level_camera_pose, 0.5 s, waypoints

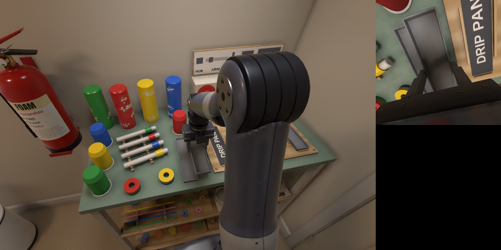R 37 576 464, -1 100 1, 98 1 20, 57. Base. Head -12 44. Camera 637, 0 69 72, 100 0 0
R509644366499600501598501520057 B500500500 E500500

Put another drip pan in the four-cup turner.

R550643382500600501598500521053
